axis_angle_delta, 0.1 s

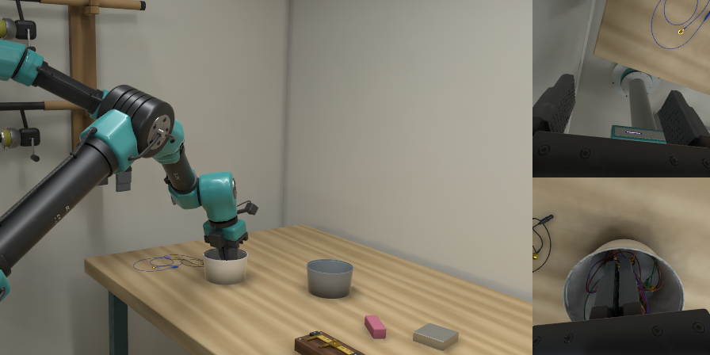R 768 -27 47, 27 6 -96, 23 -97 0, 2. L 629 278 206, 0 0 -100, 0 -100 0, 94. Camera -269 -1138 521, 71 68 -17, 69 -72 3

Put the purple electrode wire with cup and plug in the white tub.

right position: 0.0 0.0 -0.1; gripper: 1.2
left position: 0.0 0.0 0.0
